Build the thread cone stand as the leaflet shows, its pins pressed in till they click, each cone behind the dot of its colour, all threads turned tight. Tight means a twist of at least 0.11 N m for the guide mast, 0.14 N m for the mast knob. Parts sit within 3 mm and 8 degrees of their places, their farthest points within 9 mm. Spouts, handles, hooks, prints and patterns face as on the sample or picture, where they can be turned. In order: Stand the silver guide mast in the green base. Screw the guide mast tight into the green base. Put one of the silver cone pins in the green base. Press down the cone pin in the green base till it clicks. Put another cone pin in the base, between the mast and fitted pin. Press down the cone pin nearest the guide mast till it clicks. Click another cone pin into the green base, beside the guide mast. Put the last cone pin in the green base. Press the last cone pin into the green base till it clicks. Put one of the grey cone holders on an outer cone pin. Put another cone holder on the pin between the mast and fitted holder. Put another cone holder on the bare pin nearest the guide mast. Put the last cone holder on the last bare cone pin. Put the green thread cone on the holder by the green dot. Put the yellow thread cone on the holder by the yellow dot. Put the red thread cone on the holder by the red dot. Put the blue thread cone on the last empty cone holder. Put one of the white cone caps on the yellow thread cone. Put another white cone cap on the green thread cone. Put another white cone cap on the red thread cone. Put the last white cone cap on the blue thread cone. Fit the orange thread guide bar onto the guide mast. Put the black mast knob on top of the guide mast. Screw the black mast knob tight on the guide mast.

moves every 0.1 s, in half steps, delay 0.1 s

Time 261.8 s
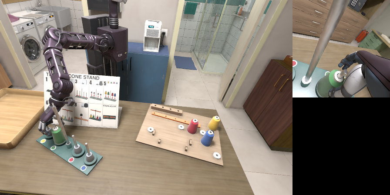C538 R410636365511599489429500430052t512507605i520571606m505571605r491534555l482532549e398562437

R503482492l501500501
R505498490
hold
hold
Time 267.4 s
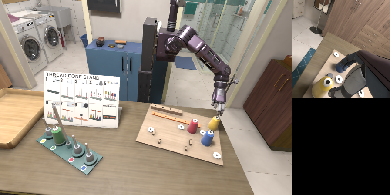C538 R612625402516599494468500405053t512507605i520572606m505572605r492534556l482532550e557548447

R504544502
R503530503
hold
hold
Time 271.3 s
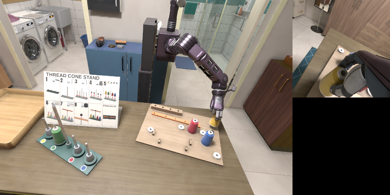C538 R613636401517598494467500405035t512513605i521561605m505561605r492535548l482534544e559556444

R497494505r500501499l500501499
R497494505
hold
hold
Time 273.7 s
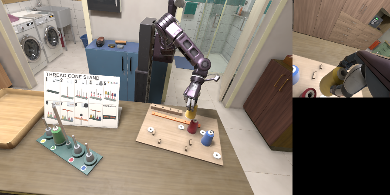C538 R564613389513599489438500422035t512513605i521561605m505561605r492536547l482535543e530538452

B472475430
B474475433
B477475438
B483480451
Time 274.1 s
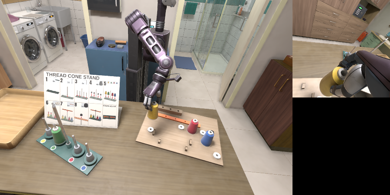C538 R515610384511598485423499436035t512513605i521561605m505561605r492536547l482535543e497538448

B489486466
B495493482
B497497491
B494494485
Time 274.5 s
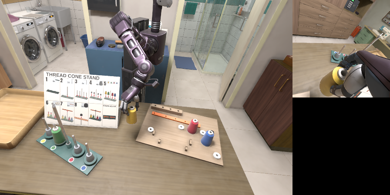C538 R495613378510599486418500443035t512513605i521561605m505561605r492536547l482535543e480540444

B491486468
R489506488 B488476450
B486470438
B484467432
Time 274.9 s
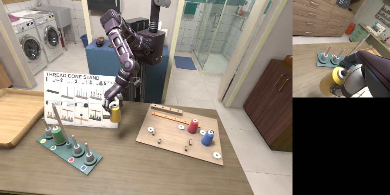C538 R471613377508599485412499452035t512513605i521561605m505561605r492536547l482535543e466540445

B484466431
B485468434
B487472441
B490478454
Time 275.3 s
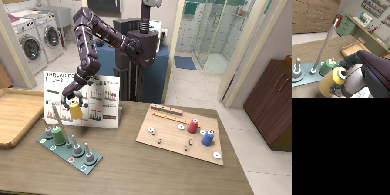C538 R426613381505598483404500471035t512513605i521561605m505561605r492536547l482535543e434540448

B494485469
B498494487
hold
hold
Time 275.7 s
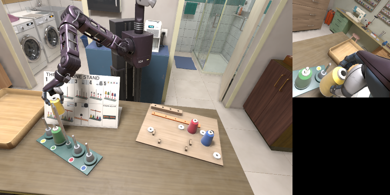C538 R408613385504598483402500479035t512513605i521561605m505561605r492536547l482535543e419540452

hold
hold
hold
hold
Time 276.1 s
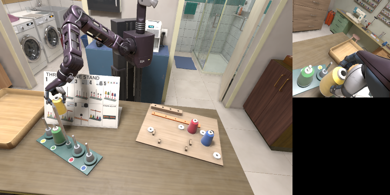C538 R410613385503598483402499478035t512513605i521561605m505561605r492536547l482535543e420540452

hold
hold
hold
hold
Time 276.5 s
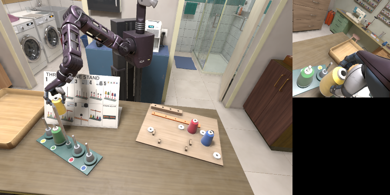C538 R410613385503599483402499478035t512513605i521561605m505561605r492536547l482535543e420540452

R485488486
R470474473
R449472457
R434486446
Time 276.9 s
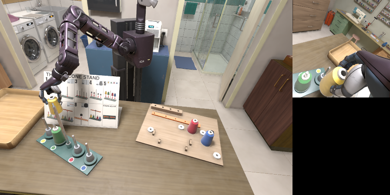C538 R406609382503599483402500478035t512513605i521561605m505561605r492536547l482535543e420540453

R436506449t502520496i497490498m500490497
R453518459
R476516476
hold
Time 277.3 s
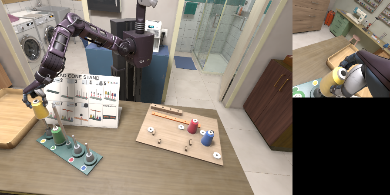C538 R394610375504599483402500478036t513513605i519561606m505561605r492536547l482535543e417547448

hold
R501502492
hold
hold
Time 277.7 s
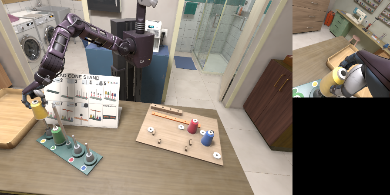C538 R394610375503598483402500478036t513513605i519561606m505561605r492536547l482535543e417548448

hold
hold
R501502489
R501504486
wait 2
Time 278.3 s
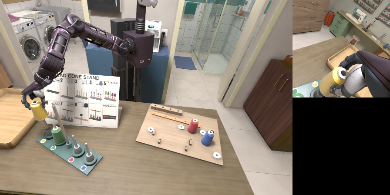C538 R394611374503599483402499478036t513513605i519561606m505561605r492536547l482535543e417549447

R501502492
hold
Rt500520496i500490498
R501514492
R500540494
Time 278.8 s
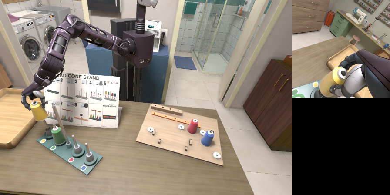C538 R394611374503598483402499478036t512513605i520561606m505561605r492536547l482535543e417549447

R502566496
R500580494
R502586493
R501586492
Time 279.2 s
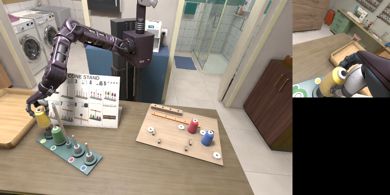C538 R394624374503599483402500478035t511513605i520561606m505561605r492536547l482535543e416553445

R502580490
R501566492
R501546492
R501524492
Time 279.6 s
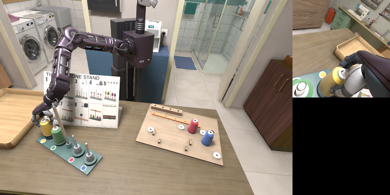C538 R394639374503599483402500478035t511513605i520561606m505561605r492536547l482535543e415562441

hold
hold
Rt502516497i499492498m500492497
Rt501506499i499497499m500497499
Rt500499500i500501500m500501500
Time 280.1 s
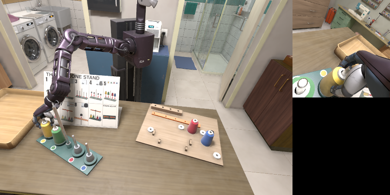C538 R394640374503598483402500478036t511513605i520561606m505561605r492536547l482535543e414564440

Rt500497500i500503500m500503500
Rt500496500i500505500m500505500
Rt500493500i500511500m500510500r500498502l500499501
Rt501497500i500508500m500507500r500499505l500498504
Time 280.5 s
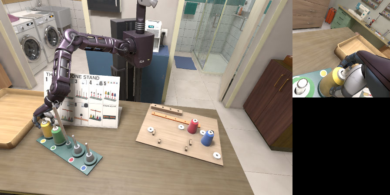C538 R394640374503599483402500478042t512509605i520564605m505564605r492536547l482535543e414564440

Rl500499503
R501502492t501502500r500500503l501499505
R501488492r500500502
R501470492i500499500
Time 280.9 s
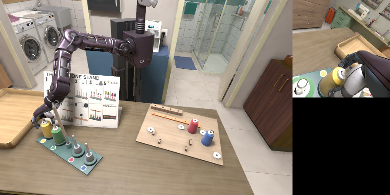C538 R394640374503599483402500478052t512506605i520572605m505571605r492534552l482534546e414563440

R501456492r500500502
R501454492l500500501
R501470492r500500502
hold
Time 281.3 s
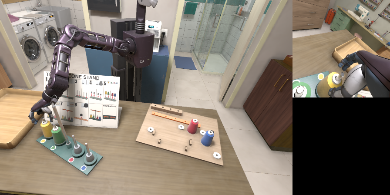C538 R394632374503598483402499478051t513508605i520571605m505571605r492534554l482533549e415558442

hold
hold
hold
R504476496501500499500t500499500i500501500m500501500
R508452503501502499500
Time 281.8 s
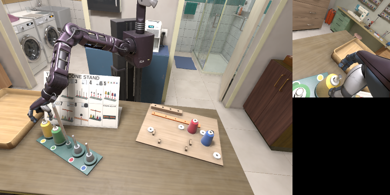C538 R394630374503599483402500478051t513508605i520571605m505571605r492534555l482533550e415557443

R519446515500504500500
R528460523500504500500
R537480526500506500500
R537498523
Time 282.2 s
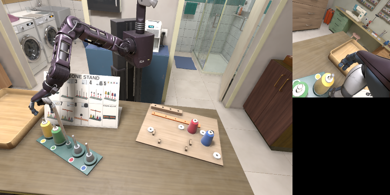C538 R398621378503598483402500481052t513507605i520572605m505572605r492534555l482533550e417549447

R525504513
R508504501
hold
hold
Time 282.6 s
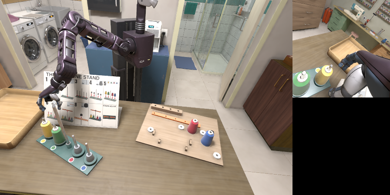C538 R403620382503598483402500483052t513507605i520572605m505572605r492534555l482533550e418545448

hold
B500501501
B501504509
B502510524
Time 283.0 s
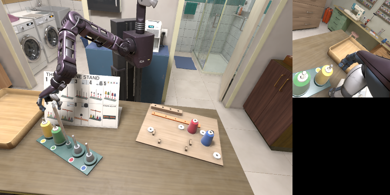C538 R403620382503598483402500482052t513507605i520572605m505572605r492534555l482533550e418545448

B504517541
B505524556
B505529565
B505531570
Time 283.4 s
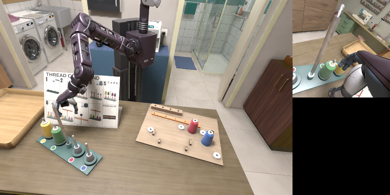C538 R430620375506598484405500470052t513507605i520572605m505572605r492534555l482533550e433545444

B506531569
B506527563
B506522552
B505516539
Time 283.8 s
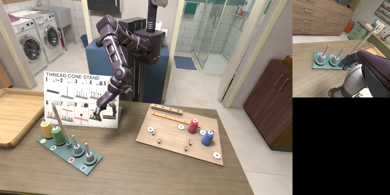C538 R473620373508598485413500452052t513507605i520572605m505572605r492534555l482533550e463545441

B503509523
B501503511
B503503512
B507509526
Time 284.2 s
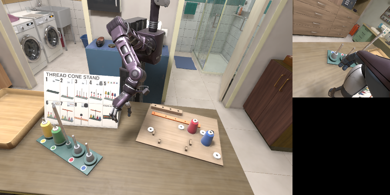C538 R486620374510598486416500446052t513507605i520572605m505572605r492534555l482533550e475546441

B511515544
B514520558
B515524567
B516526571
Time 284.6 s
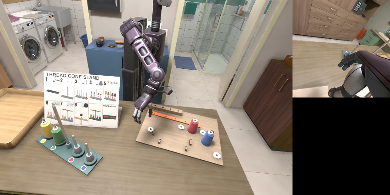C538 R517620375512598487424500435052t513507605i520572605m505572605r492534555l482533550e493545440

B516524569
B516520563
R487490512499502499500 B514518554
B510514541
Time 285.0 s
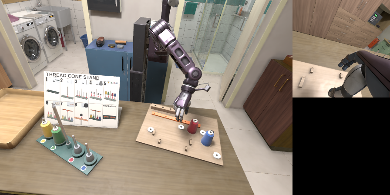C538 R562621384513599490439500421052t513507605i520572605m505572605r492534555l482533550e523543447

R498498504 B506509527
hold
hold
hold
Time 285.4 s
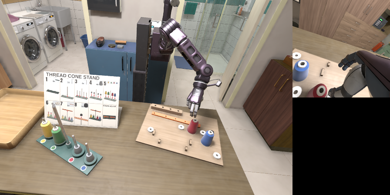C538 R575621390514599490443500418052t513507605i520572605m505572605r492534555l482533550e536543450

hold
hold
hold
hold
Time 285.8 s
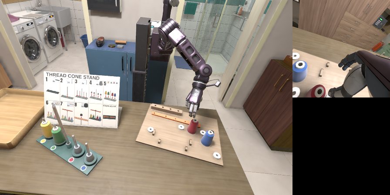C538 R574621390514599490443500418052t513507605i520572605m505572605r492534555l482533550e535543450

hold
hold
R503498503
R511494509
R518496514
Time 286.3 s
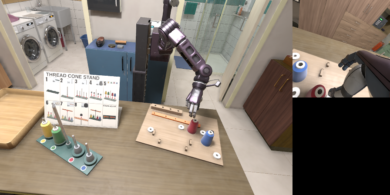C538 R574621390514599491443500418052t513507605i520572605m505572605r492534555l482533550e535543450

R524516518
R526542517
R521564511
R511568506
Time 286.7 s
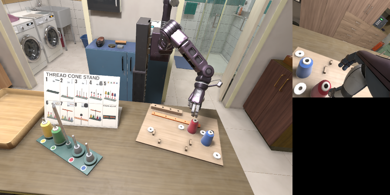C538 R579624393514599490443500418052t513507605i520572605m505572605r492534555l482533550e538544449

R504546504
hold
hold
hold
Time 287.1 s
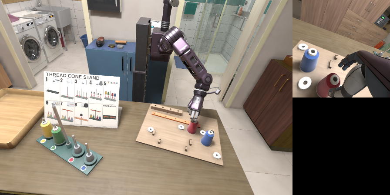C538 R580634393514599491443500418052t513507605i520572605m505572605r492534555l482533550e541550446

hold
hold
hold
R498496504
R497496505
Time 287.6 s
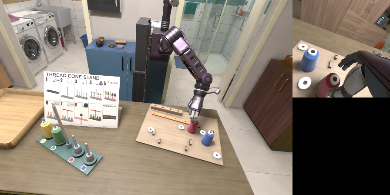C538 R580633393514599491443500418052t513507605i520572605m505572605r492534555l482533550e541550446

hold
hold
hold
R503522500
R504544499497500500500
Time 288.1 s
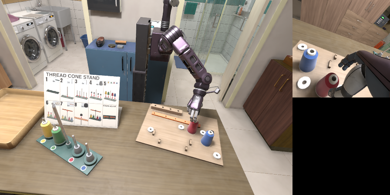C538 R580633394514599490443500418052t513507605i520572605m505572605r492534555l482533550e540549446

R504554499
R503548500
R500528503
hold
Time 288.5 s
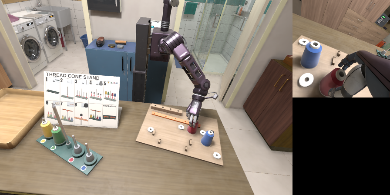C538 R580643393514598490443499418052t513507605i520572605m505572605r492534555l482533550e542556443

hold
Rt500505500i500496500m500495500
hold
Ri500495500m500495500
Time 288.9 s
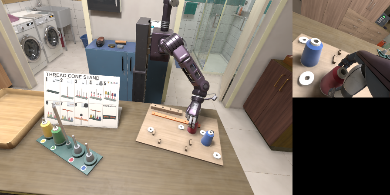C538 R580644393514598489443499418051t513508605i520571605m505571605r492534555l482533550e542556442

Rt500504500i500495500m500495500
Rt500504500i500495500m500495500
Rt500504500i500495500m500495500
Rt500499500i500494500m500499500
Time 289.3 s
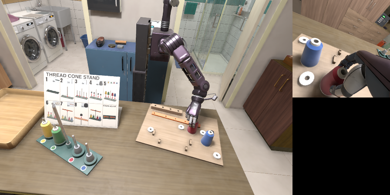C538 R580644393514598489443499418039t513513605i520565606m505565605r492534555l482533550e542556442

Rt500506499i500497499m500497499
Rt501514498i499495499m500495498r500500498l500500498
Rt502521496i499493498m500492497
Rt502519497r500500498l501500498
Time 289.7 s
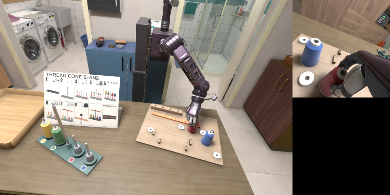C538 R580644393514598489443499418037t513513604i520563605m505563605r492534555l482533549e542556442

R501486501t501519496i499490498m500490498r500500498l501500498
R501474501r500500498
R500462503r500500498l500500498
R500460503
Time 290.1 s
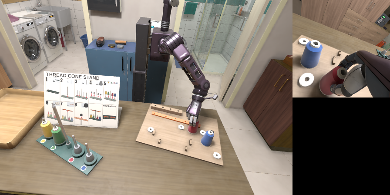C538 R580642393514598489443499418035t513515605i520563605m505562605r492534552l483533547e542555443

R500472503r500500498l500500498
hold
Rr500500498l500501498
hold
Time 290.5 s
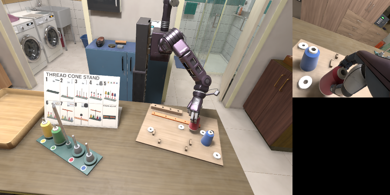C538 R580636393514598489443499418035t513515605i520563605m505562605r492534550l482533544e541551445

hold
Rr499501499l500501499
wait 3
R484484500500508500500r500501499
R465466496501518501500
R441450491501526501500
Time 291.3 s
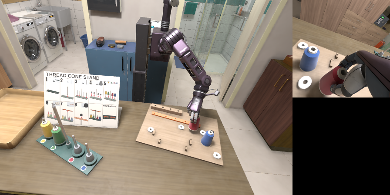C538 R579636393514598489442499419035t513515605i520563605m505562605r491535548l482535543e541551445

R424444487500528500500
R413444481500526500500
R408448477501524501500
R407454476501522501500
